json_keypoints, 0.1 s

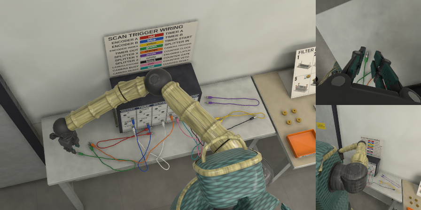R 776 182 74, 0 -1 -100, 50 -87 0, 26. Base. Camera 11 340 1729, 36 -34 -87, -65 -76 3
{"arm": {"points": [776.1, 182.7, 194.4, 764.2, 202.1, 74.3, 787.3, 161.8, 74.5]}, "base": [0.0, 0.0, 0.000]}

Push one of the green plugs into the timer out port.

{"arm": {"points": [771.4, 178.1, 203.2, 763.9, 199.6, 83.1, 777.7, 155.3, 83.3]}}
